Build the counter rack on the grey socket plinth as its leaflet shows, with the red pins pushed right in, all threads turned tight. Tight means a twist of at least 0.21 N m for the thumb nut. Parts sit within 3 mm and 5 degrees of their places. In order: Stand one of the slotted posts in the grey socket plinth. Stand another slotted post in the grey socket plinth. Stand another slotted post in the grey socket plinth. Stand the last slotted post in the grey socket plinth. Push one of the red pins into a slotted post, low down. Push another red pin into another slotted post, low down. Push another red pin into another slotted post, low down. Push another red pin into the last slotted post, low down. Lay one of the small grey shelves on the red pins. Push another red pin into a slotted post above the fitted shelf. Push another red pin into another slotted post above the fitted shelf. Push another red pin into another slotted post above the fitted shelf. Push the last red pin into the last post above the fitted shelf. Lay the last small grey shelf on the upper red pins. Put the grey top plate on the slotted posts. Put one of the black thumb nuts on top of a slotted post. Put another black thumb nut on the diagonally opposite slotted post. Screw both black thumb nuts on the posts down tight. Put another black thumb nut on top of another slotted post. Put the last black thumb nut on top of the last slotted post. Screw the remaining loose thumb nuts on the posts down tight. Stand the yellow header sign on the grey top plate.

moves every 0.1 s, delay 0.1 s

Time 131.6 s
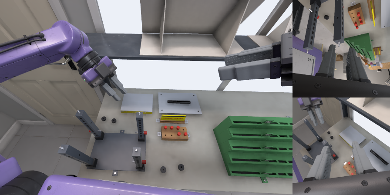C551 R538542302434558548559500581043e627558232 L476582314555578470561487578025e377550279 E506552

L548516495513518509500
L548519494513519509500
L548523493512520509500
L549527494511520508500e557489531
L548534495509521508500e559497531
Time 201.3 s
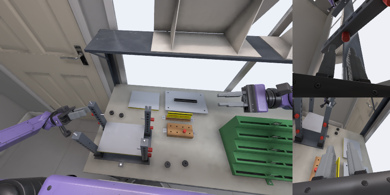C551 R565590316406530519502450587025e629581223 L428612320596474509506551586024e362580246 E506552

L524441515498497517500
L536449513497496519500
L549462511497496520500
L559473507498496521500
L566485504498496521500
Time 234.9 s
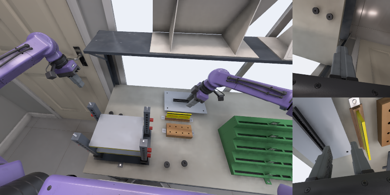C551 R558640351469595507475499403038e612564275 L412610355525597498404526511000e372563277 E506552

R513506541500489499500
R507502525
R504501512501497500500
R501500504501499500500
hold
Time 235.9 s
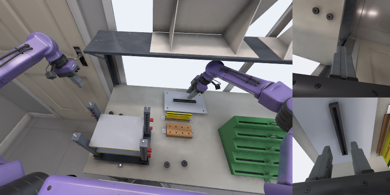C551 R563645366469595503490500401038e601570286 L412610355526597497404526511000e372563277 E506552

R493535501501500499500
R494531501e494517504 Le500500500
R496525500
R498515500
hold
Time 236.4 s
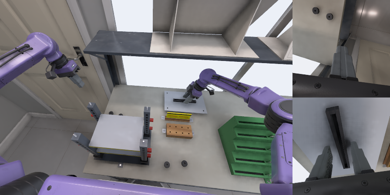C551 R561657367470595503490500400038e598576288 L412610355526597497404526511000e372564277 E506552

hold
R500500500500500500462
hold
hold
hold
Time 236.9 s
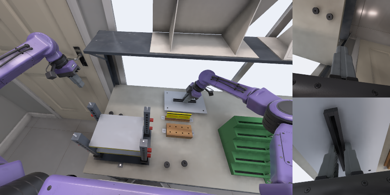C551 R561658367470595503490500400017e598577289 L412610355526597497404526511000e372564277 E506552

R500498500
R500491500
R500483500
R500478500
R500478499
R500484500
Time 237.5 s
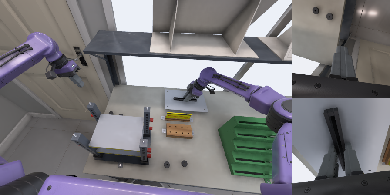C551 R561654367470595503490500401018e599575288 L412610355526597497404526511000e372564277 E506552

hold
hold
hold
hold
hold
R498488492503502505500
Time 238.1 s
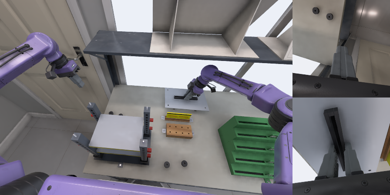C551 R561651367470595503490500400018e599573288 L412610355526597497404526511000e372564277 E506552

R496476483507504510500
R494462471510506515500
R492453461511507517500
R490449454509506517500e547491441
R486448450507504515500e540495441
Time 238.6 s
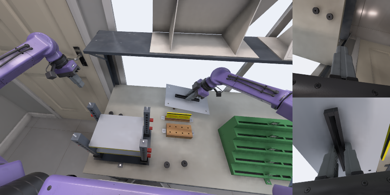C551 R559639358457589516482509402018e611569276 L412610355526597497404526511000e372564277 E506552

R482450448504501512500e531496446
R479450448502500509500e523496453
R475450450500498506500
R472449454498497503500
R468448459497496501500
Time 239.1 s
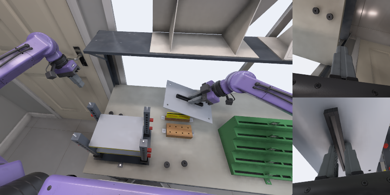C551 R551619337445580522479512403018e624566255 L412610355526597497404526511000e372564277 E506552

R464447465496497499500
R459447469495497498500
R455448473495497497500
R451453475495497496500
R447457476495497495500e476465527
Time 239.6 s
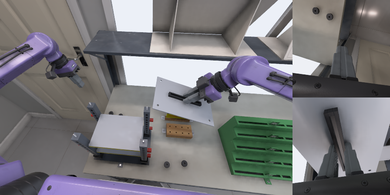C551 R535598324446583515483507402018e623558253 L412610355525597497404526511000e372564277 E506552

R443465476496497494500
R439472475496498494500
R437480475497498493500
R435487474497498493500
R434494474498498492500e447463528
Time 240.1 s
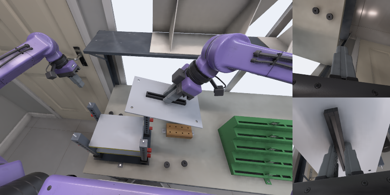C551 R511585314454588508486502401018e611542265 L412610355525597497404526511000e372564277 E506552

R434499474498498492500e442467526
R434502475499499492500e437470523
R434504476499499493500e434473519
R434503476499499494500e431477515
R436504477499498494500e432483512
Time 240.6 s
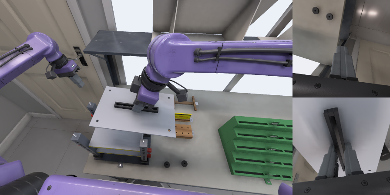C551 R484585304465593505488501401018e586528275 L412610355525597497404526511000e372564277 E506552

R447506481499498495500
R462509487
R479507493
hold
R499500500
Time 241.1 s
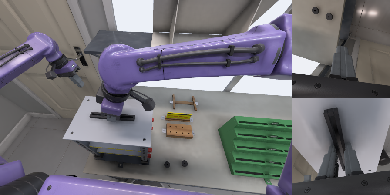C551 R466589298470595503490500400018e565523279 L412610355526597497404526511000e372564277 E506552

hold
hold
hold
R500505500
R500510500500500499500
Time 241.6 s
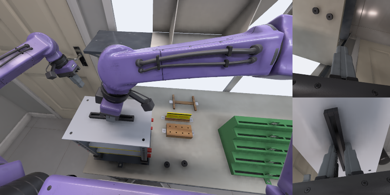C551 R466589298470595503490500400018e564523279 L412610355526597497404526511000e372564277 E506552

R500513500
R500513501
R500513501
R500514500
R501511499
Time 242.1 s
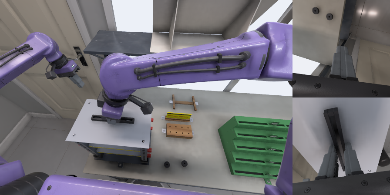C551 R466594298471596503490500400018e563524280 L412610355526597497404526511000e372564277 E506552

hold
hold
hold
hold
R501503500500500500520
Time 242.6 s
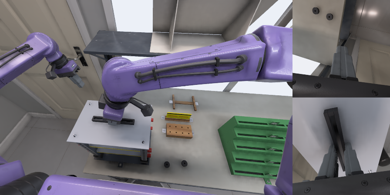C551 R466596298470595503490501400018e563524281 L412610355526597497404526511000e372564277 E506552

hold
hold
R500501500
R502495500 L504503499499497500540
R505484499 L511510497496493500540
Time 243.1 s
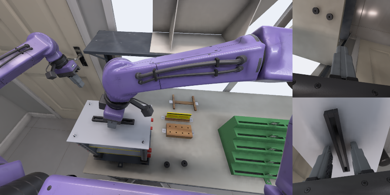C551 R466596298470595503490500400038e563525281 L412610355526597497404526511000e372564277 E506552

R508474499e510495494 L519519496493487500540
R509471499e511495493 L525525494491483499511
R507477499e508497495 L528529493489480498500
R504487500 L528531492489479498500
L527531492488479498500
